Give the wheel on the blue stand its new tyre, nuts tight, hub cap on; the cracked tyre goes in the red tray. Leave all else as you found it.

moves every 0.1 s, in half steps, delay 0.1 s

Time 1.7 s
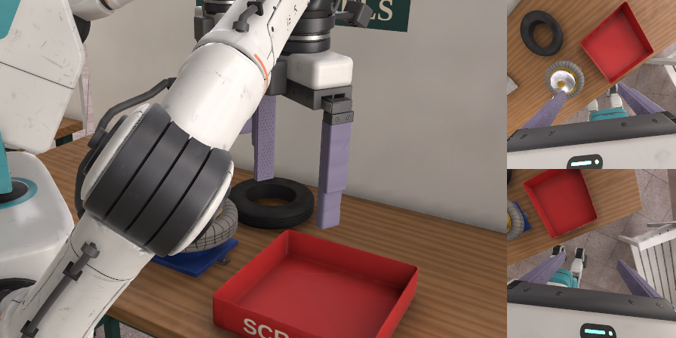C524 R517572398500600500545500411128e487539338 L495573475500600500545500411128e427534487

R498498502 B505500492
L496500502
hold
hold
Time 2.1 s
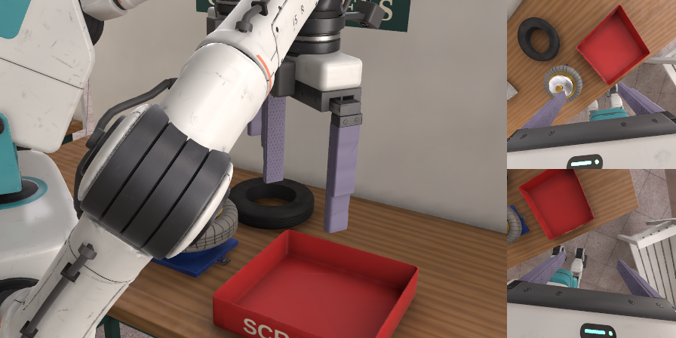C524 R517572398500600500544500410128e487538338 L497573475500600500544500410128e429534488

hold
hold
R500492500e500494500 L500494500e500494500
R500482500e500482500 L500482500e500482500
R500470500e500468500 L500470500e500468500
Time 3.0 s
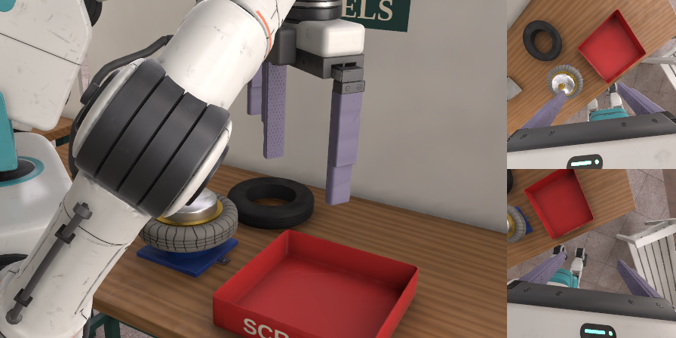C524 R518560398500600500544500410128e487527339 L497561475500600500544500410128e429523487

R500460500e500460500 L500462500e500460500
R500462500e500460500 L500462500e500460500
R500460500e500460500 L500460500e500460500
R500460500e500460500 L500460500e500460500
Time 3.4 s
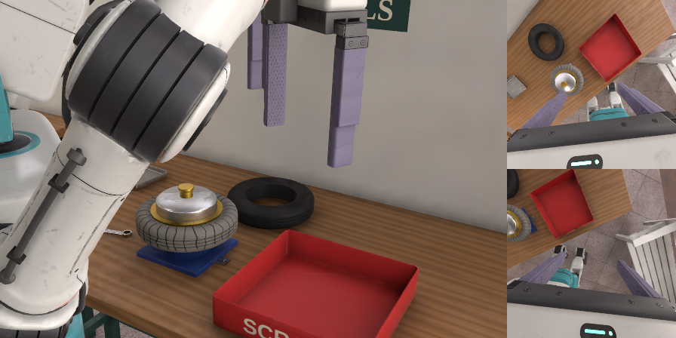C524 R518551398500600500544500410128e486518339 L497552475500600500544500410128e430514487

R500462500e500460498 L500462500e500460500
R500464500e500462498 L500462500e498460502
R500462500e502462498 L500462500e498460502
R500460500e500460500 L500460500e500460500
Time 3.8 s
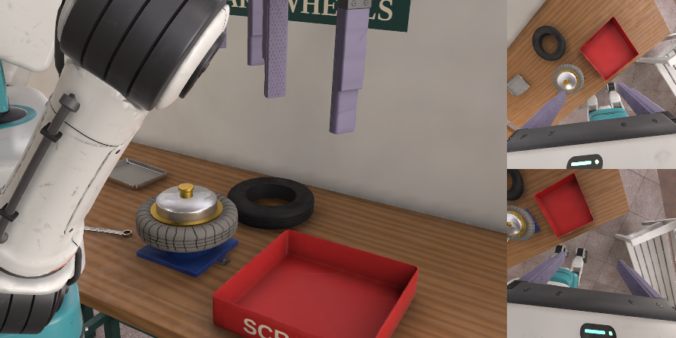C524 R518542398500600500544500410128e487509339 L497543475500600500544500410128e429505487

R500460500e500460500 L500462500e500460500
R500464500e500462498 L500466500e498460502
R500474500e503464494 L500472500e495460507
R500486500e501478494 L500484500e496474504
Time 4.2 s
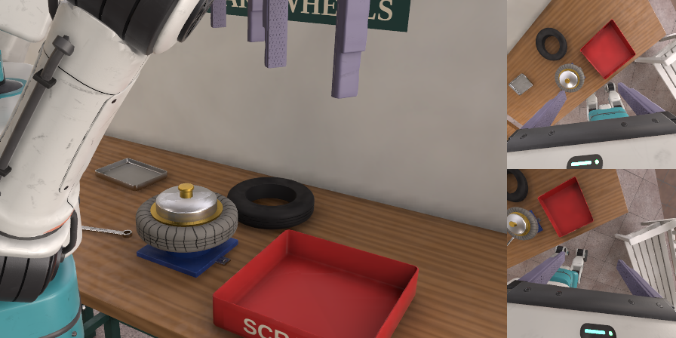C524 R517534398500600500544500410128e487501338 L497535475500600500544500410128e429496488

hold
hold
hold
hold
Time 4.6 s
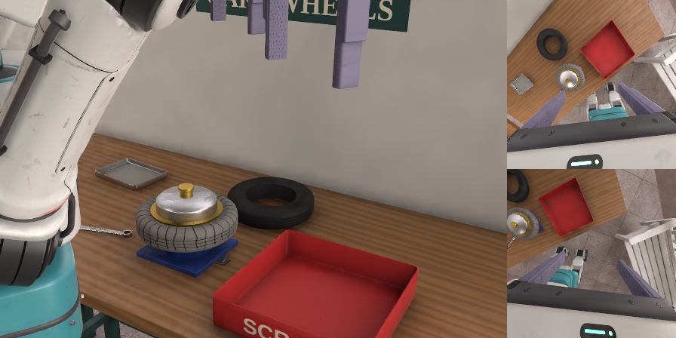C524 R518533398500600500544500410128e487500338 L497534475500600500544500410128e429496488

R484500482 L488534515500536500460e490512553
R466500462 L477570531500572500460e479526601
R445498442e463508438 L470590542500592500460e472534608
R434498429e440504430 L467598544500602500500e471540600
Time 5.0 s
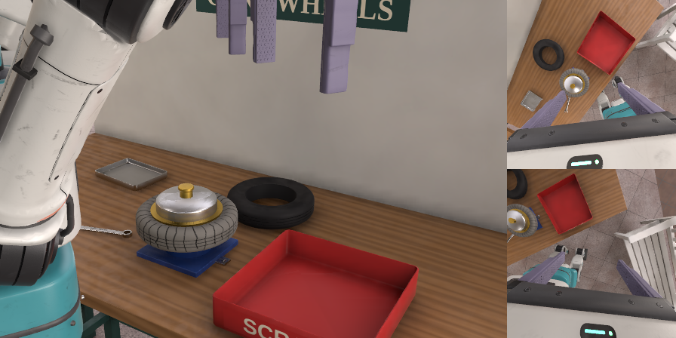C524 R511533390500600500544500410128e482501329 L493547481500600500500500400128e424500505

R442500434e437502443 L462602542500606500500e472550594
R459500454e449500461 L465604544500608500460e473558585
R479500478e472500483 L467604546500608502472e476562577
L465604546500608502500e476566571
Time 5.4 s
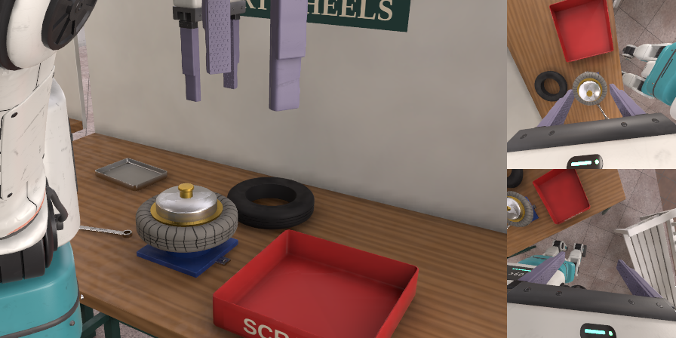C524 R501533379501600501544500410128e472502319 L484570490500600500426500433087e418513524

R500500498 L465604546500608500500e473570565
L465604546500608500500e470570558
R500498500 L465602544500608502500e469570550
L466600542500604500500e466566542
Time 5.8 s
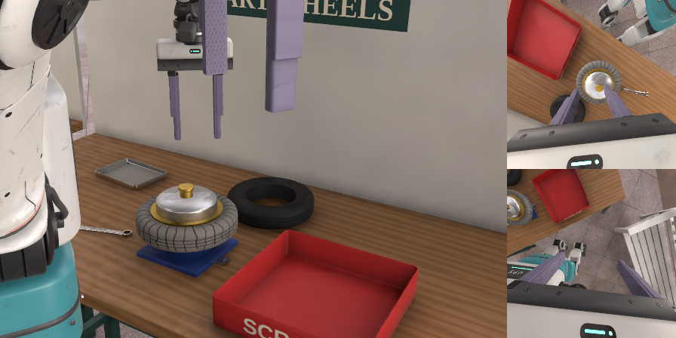C524 R501533379500600500544500410128e472501320 L476594500500600500400500509060e411529537

L472588537500592500500
L475568531502572500500
L486536518502540500500
L496510504500514500500
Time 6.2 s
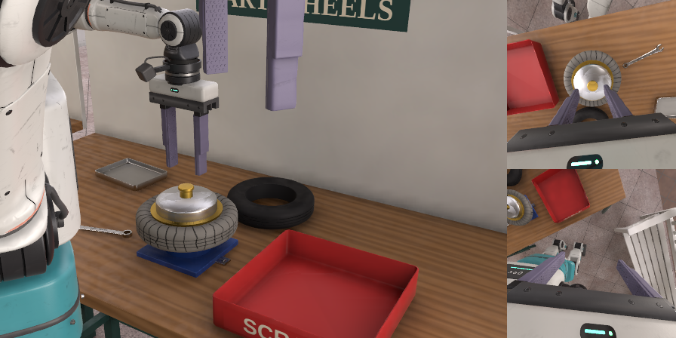C524 R501533379500600500544500410128e472501320 L471609507500600500419500559060e405539543

hold
hold
L500508500500522500500
L500520500500546500500
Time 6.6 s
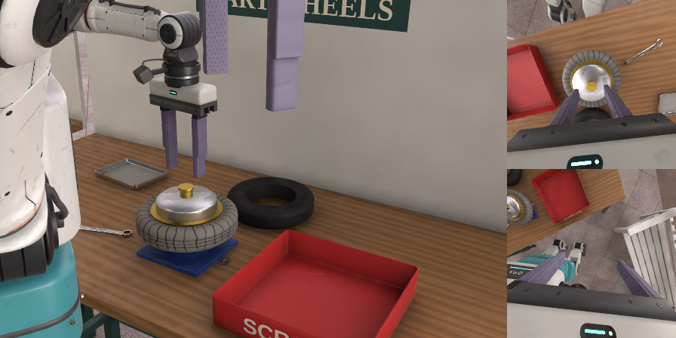C524 R501533379500600500544500410128e472501320 L471610507500600500424500565060e405539543

L500526500500556500500e502510502
L500528500500556500500e502510502
L500532498500536500500e506512501
L500538498500512500500
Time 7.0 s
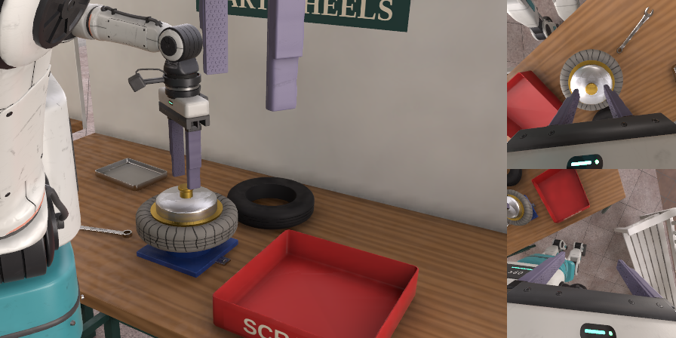C524 R501533379500600500544500410128e472501320 L471616506500600500453500588060e406542543

L500532500
L500520500500500500460
L500510500500500500460
L500504500500500500460
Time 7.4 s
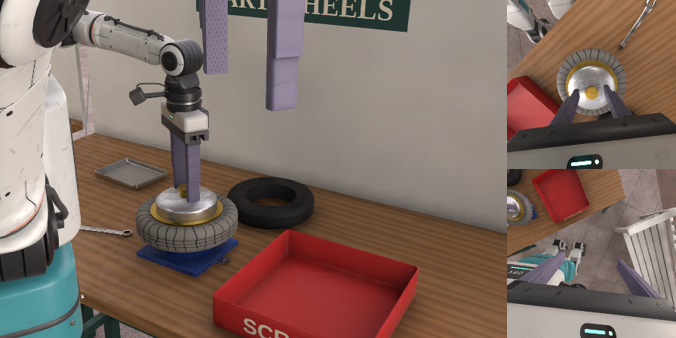C524 R501533379500600500544500410128e472501320 L471621506500600500454500589060e407544544

hold
L498500500500500500460
L500498500500500500490
L500498500500500500490
L500498500500500500490
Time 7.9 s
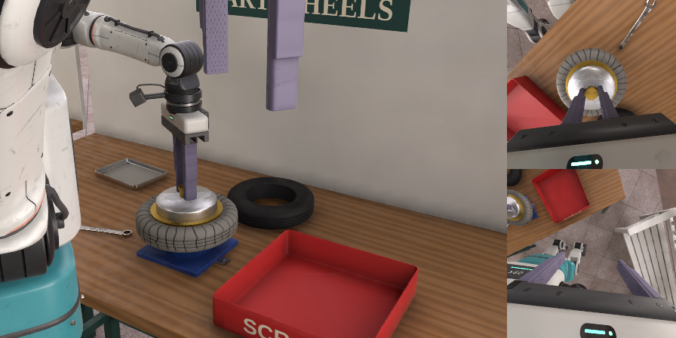C524 R501533379500600500544500410128e472501320 L471621507500600500454500589030e407544544

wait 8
L498494498
L498488498
L500484498
L500480498
hold
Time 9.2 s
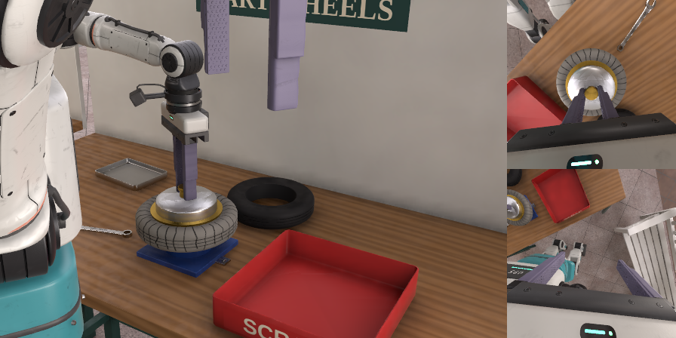C524 R502533379500600500544500410128e472501320 L471620507500600500454500589030e407544544

L498490500
hold
hold
hold
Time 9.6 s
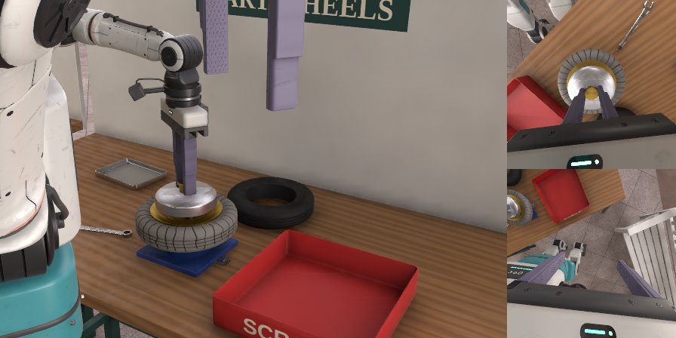C524 R501533379500600500544500410128e472501320 L471619507500600500454500589030e406543544

hold
hold
L500502498
hold
hold
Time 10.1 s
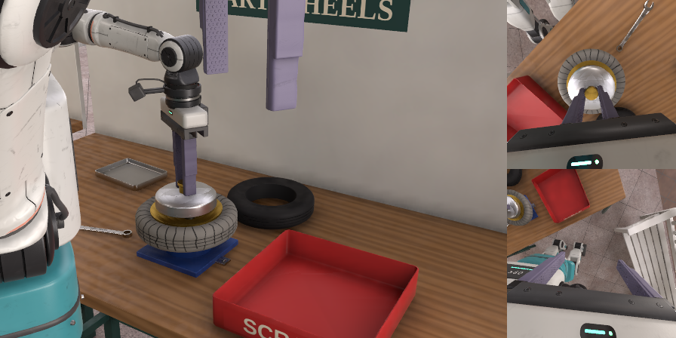C524 R501533379500600500544500410128e472501320 L471619506500600500454500589030e407543544

L500498500
hold
L500488500
L500470500
L498460522500490500500
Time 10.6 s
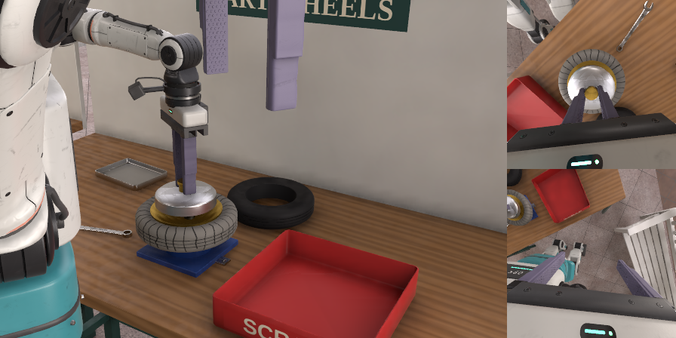C524 R501533379500600500544500410128e472501320 L471616506500600500454500589030e406543544

L494462559500474500500e464492504
L492476591500460500500e453502507
L490498610500454500500e453516509
L491518618502454500500e459522509
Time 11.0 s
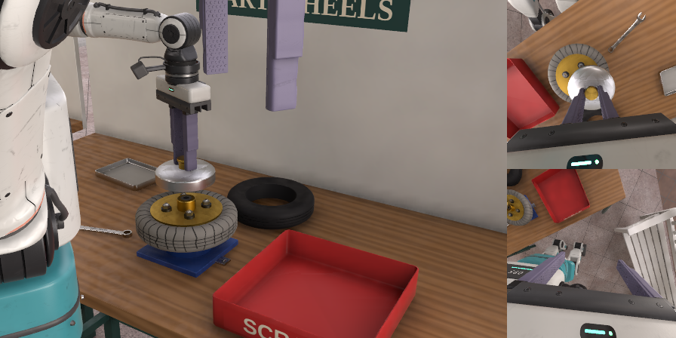C524 R501533379500600500544500410128e472502320 L469611524500600499432501573030e397544545

L491532618502454500500e469524508
L491542616502454500500e481526506
L490552612502452500500e486520504
L493564601502452500500
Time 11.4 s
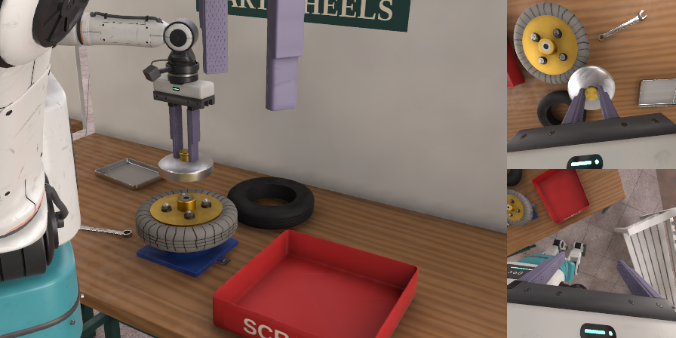C524 R501533379500600500544500410128e472502320 L466620550500600499410500544030e392549546

R500500500 L494576591502454500500
L496586571502458500500
L497588545502462500500
L500570522502472500500
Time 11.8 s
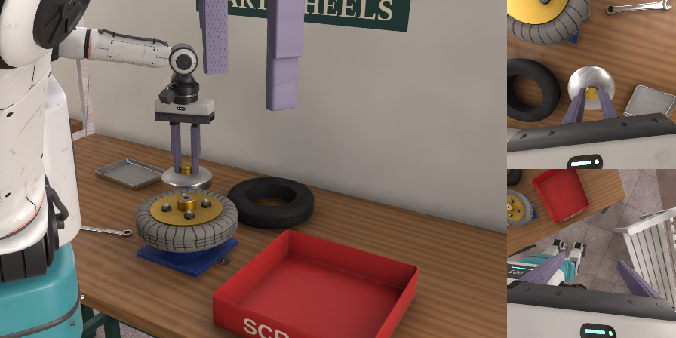C524 R501533379500600500544500410128e472502320 L465639566500600499401500513030e394555547

L501542508
L502522500
L502512498
L502508498500500500520
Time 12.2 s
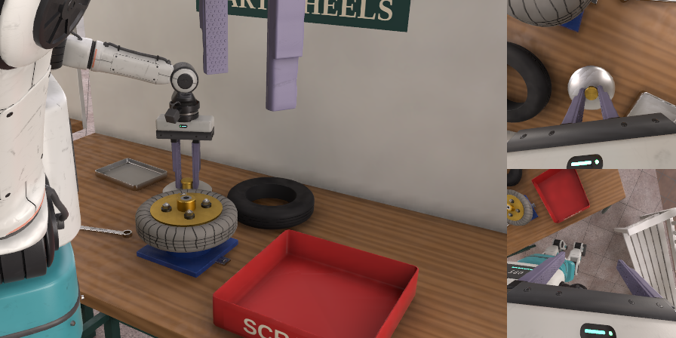C524 R501533379500600500544500410128e472502320 L465645567500600500400500508030e396557547

hold
hold
hold
hold
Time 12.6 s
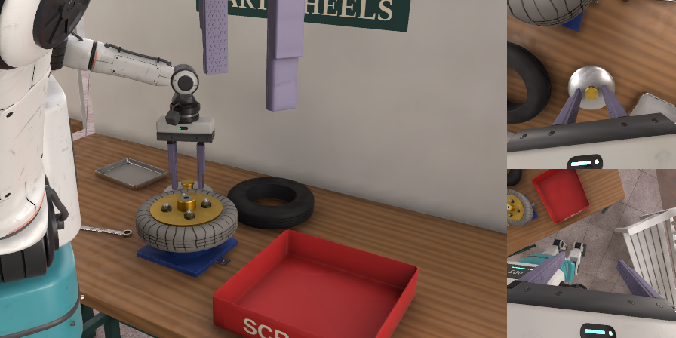C524 R501533379500600500544500410128e472502320 L465646567500600500400500507050e396557547

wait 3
L500490500e496490498
L500480500e494488499
L500470500e492488499
L500462496500504500468
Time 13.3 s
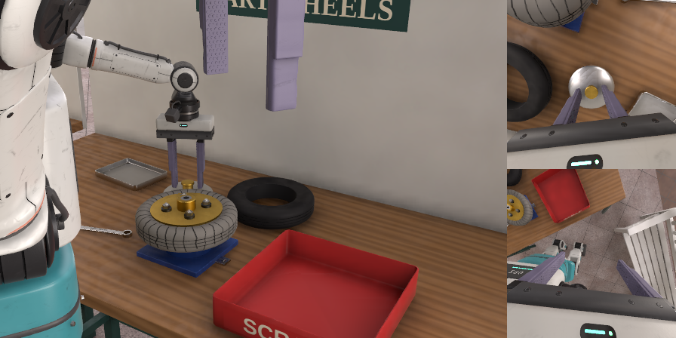C524 R501533379500600500544500410128e472501320 L465643566500600500400500507050e395555547

L501450472500522500500
L500444444500542500500
L499446418500554500500
L499454401500558500500
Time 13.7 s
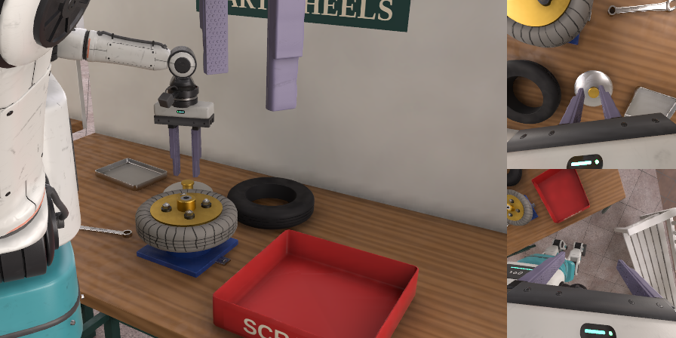C524 R501533379500600500544500410128e472501320 L465632558501600500404500529018e391552547

L500462393500560502500e500484498
L500466389498562502500e510478497
L500470387498562502500e518478496
L498472392498560500500
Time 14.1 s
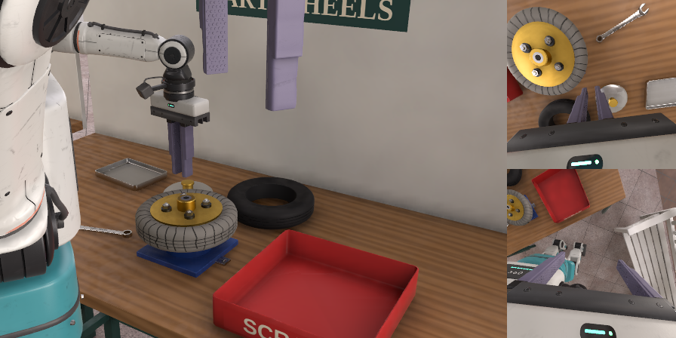C524 R501533379500600500544500410128e472502320 L465623534500600501428500569018e392548546

L500478405498552500500
L500484426498540500500
L499492458498522502500
hold
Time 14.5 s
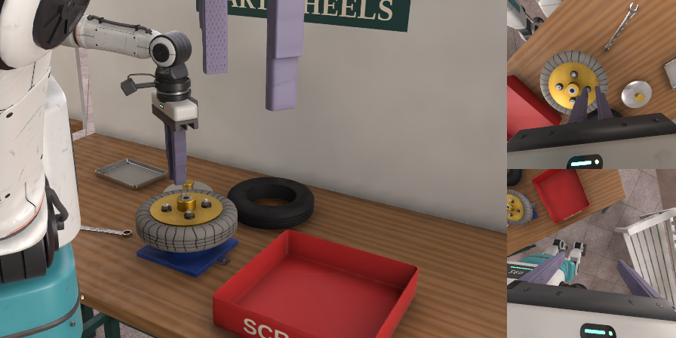C524 R501533379500600500544500410128e472502320 L466618515500600501457499590018e397546545

L500500500498500500500
hold
L502502502500508500500
L513504509500550500500
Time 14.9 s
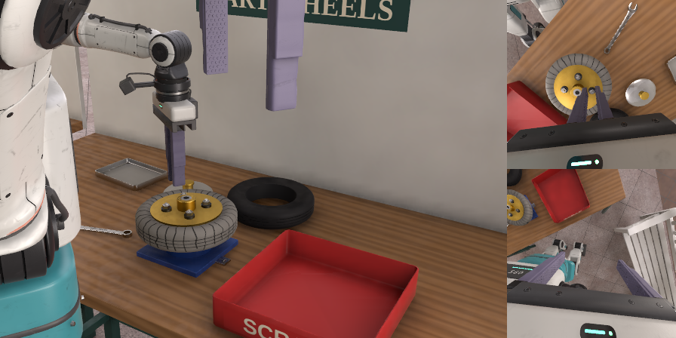C524 R501533379500600500544500410128e472502320 L466618515500600500459500591018e397546545

L524508513500584500500e512500501
L517516510500562500500
L506522503500522500500
L498532498
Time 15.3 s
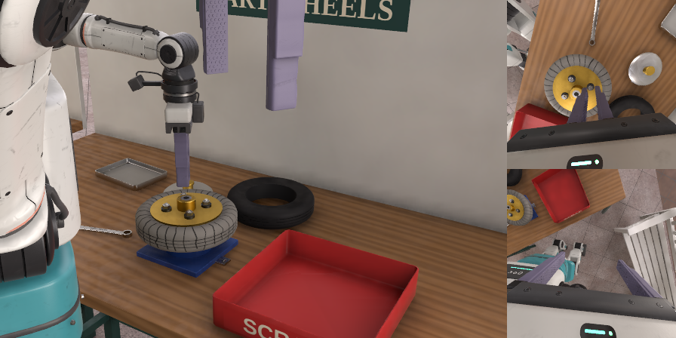C524 R501533379500600500544500410128e472501320 L469621517500600500501500600018e400547545

L498538496500500500482
L500526496
hold
hold
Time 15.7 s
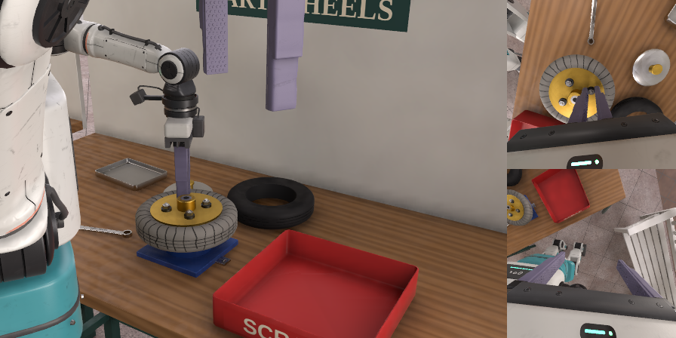C524 R501533379500600500544500410128e472501320 L469627516500600500501500600012e401548546

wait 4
L502500502
hold
hold
L502500502500454498500
L502500502500408498500e500494498
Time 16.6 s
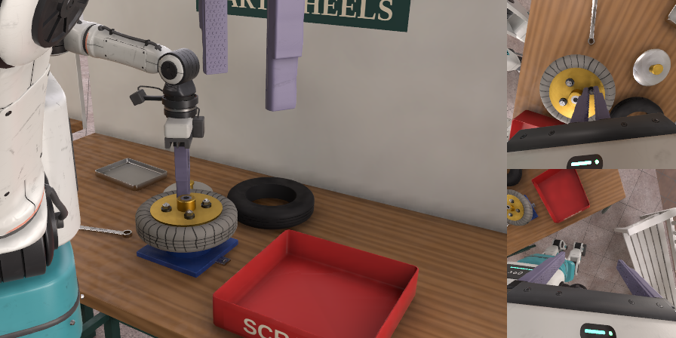C524 R501533379500600500544500410128e472501320 L469627516500600500487500599012e400549546

L502500502500392500500
L502500502500390500500
L502500502500392500500e498496500
L502500502502392500500
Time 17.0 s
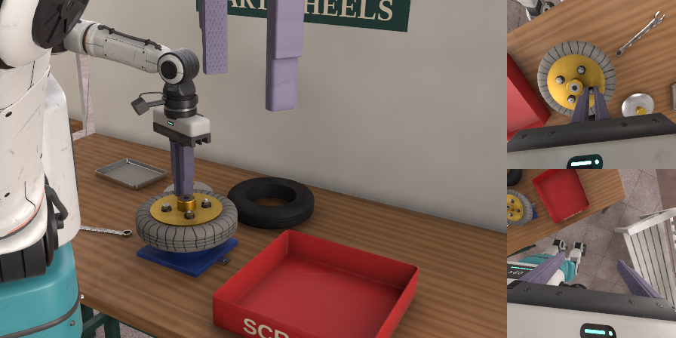C524 R501533379500600500544500410128e472501320 L469627516500600499419500558012e400548545

L502500502502390500500
L502500502500390500500e502492498
L502500502500392500500
L502500502502392500500
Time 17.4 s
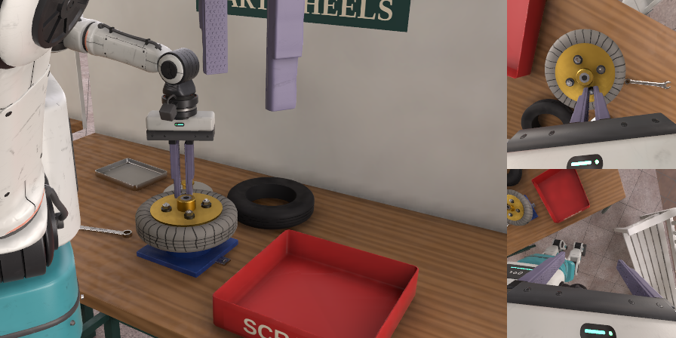C524 R501533379500600500544500410128e472501320 L469627516500600500402500480012e401546545

L502500502502392500500e500496500
L502500502500392500500
L502500502500390500500e502492498
L502500502500390500500
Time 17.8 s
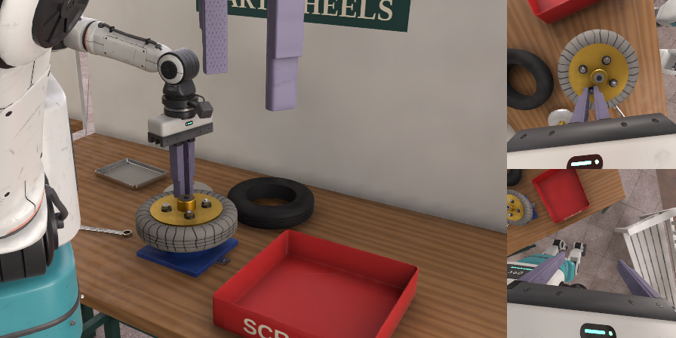C524 R501533379500600500544500410128e472501320 L469627516500600500448500414012e401546545

L502500502500392500500
L502500502500392500500e502490498
L502500502500390500500
L502500502500390500500
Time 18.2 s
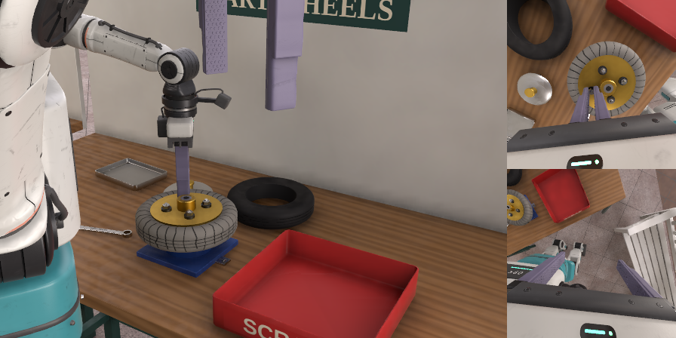C524 R501533379500600500544500410128e472501320 L469627516500600500528500404012e401544545

L502500502500392500500
L502500502502392500500e502490498
L502500502502390500500
L502500502500390500500
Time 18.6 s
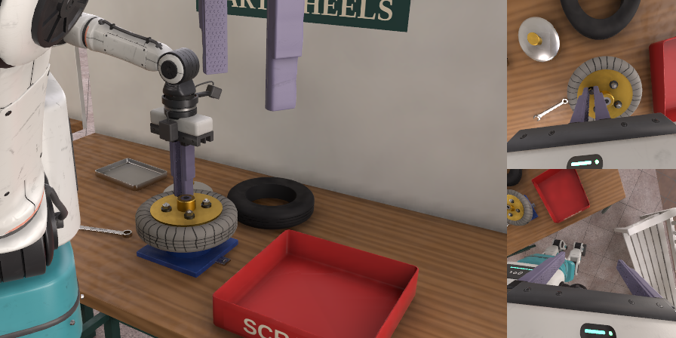C524 R501533379500600500544500410128e472501320 L469627516500600500590500456012e401543544

L502500502500392498500e498492498
L502500502500392498500
L502500502500392500500
L502500502502398500510e502492498
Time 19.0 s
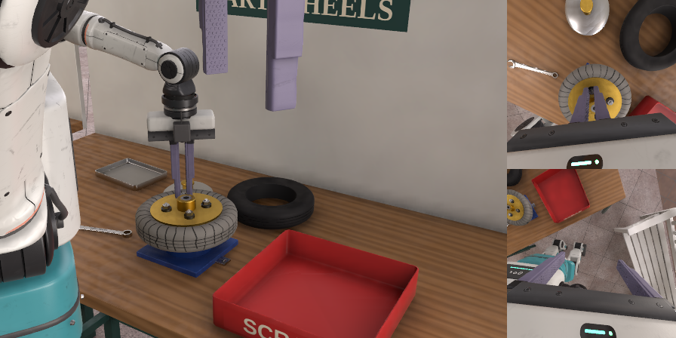C524 R501533379500600500544500410128e472501320 L469627516500600500593500536012e401542544

L502500502502436500506
hold
hold
L500498500500506498500
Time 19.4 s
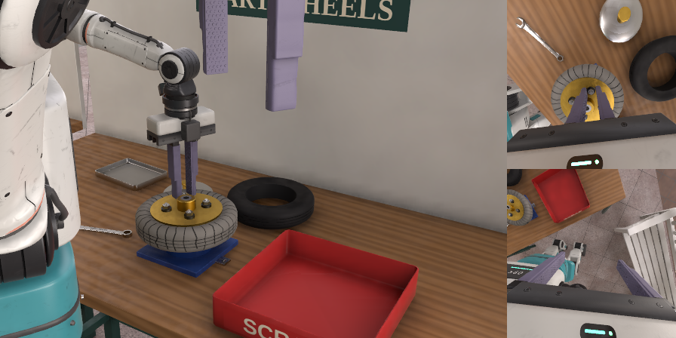C524 R501533379500600500544500410128e472501320 L469627517500600500580500560018e402541544

L500482500500542500500
L500466500500582500500
L498476500500604500500e494494499
L498492500500614500500
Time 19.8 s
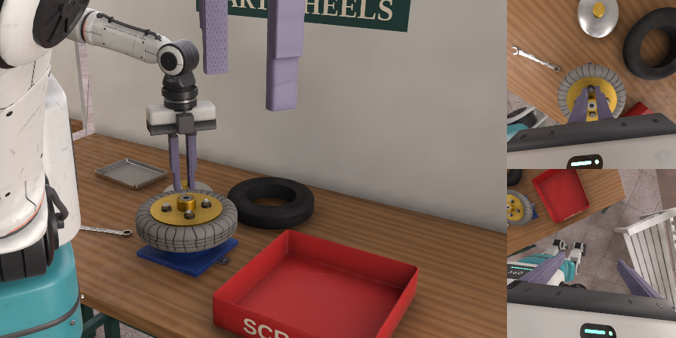C524 R501533379500600500544500410128e472501320 L469622517501600500599499512018e400541544

L500500500500616502500
L498502500500616502500
L498500500500616500500e496506502
L498500500500616500500
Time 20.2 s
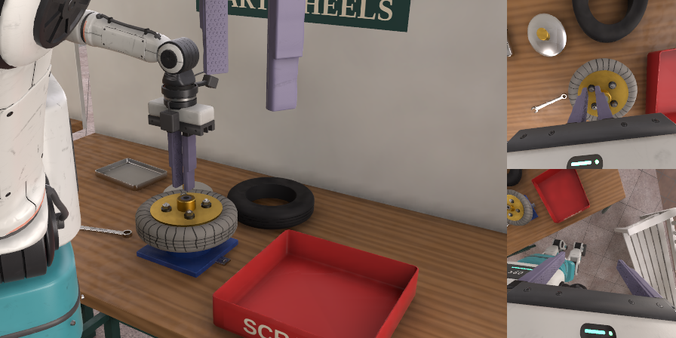C524 R501533379500600500544500410128e472501320 L469622517500600500571500430018e400543544

L500500500500618500500e502502500
L500500500500618500500
L500500500500616500500
L498502500500616500500e496504502
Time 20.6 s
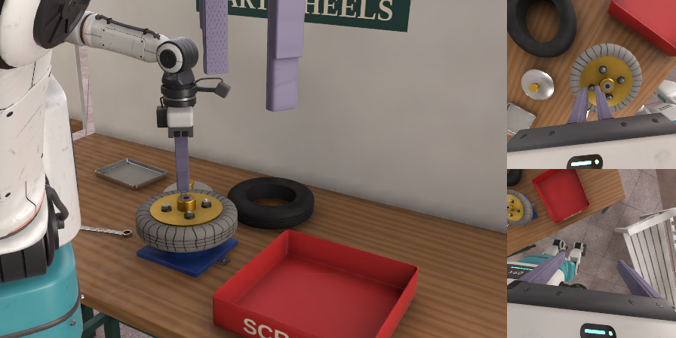C524 R501533379500600500544500410128e472501320 L468622517500600500490500401018e399544545

L498500500500616500500
L500498500502616500500
L500500500502616500500e502502500
L498502500500616500500
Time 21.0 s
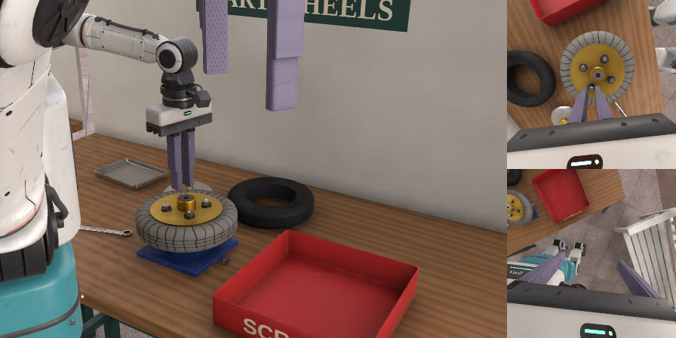C524 R501533379500600500544500410128e472501320 L468622517500600500416500445018e399545545

L498500500500616500500
L498500500500616500500e500504500
L500500500500616500500
L500500500500618500500
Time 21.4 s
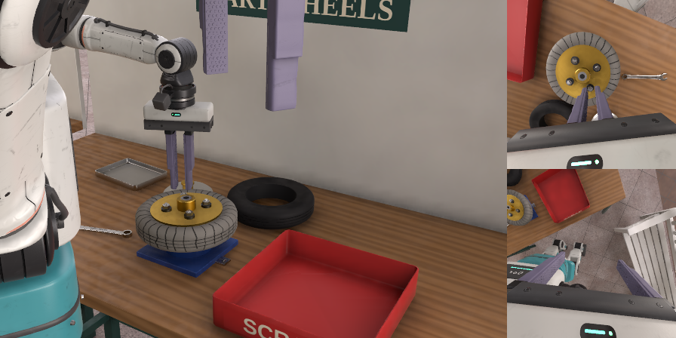C524 R501533379500600500544500410128e472501320 L468622517500600500405500531018e399546545

L498500500500618500500e500502500
L500502500500614500500
L504518500500608500500
L508534501500596500482
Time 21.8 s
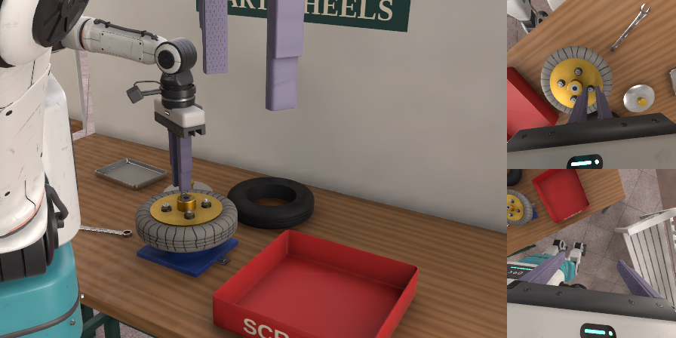C524 R501533379500600500544500410128e472501320 L468624516500600500462500593018e399548546

L506524499500558500500
L502508500500520500500
L500500500
hold
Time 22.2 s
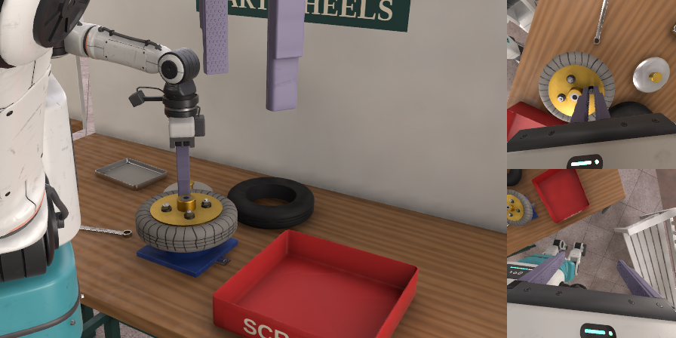C524 R501533379500600500544500410128e472501320 L469627516500600500488500599012e401550546

hold
L500500502500492500500
L500500502500452500500e502490498
L500500502500408500500
L500500502500390500500
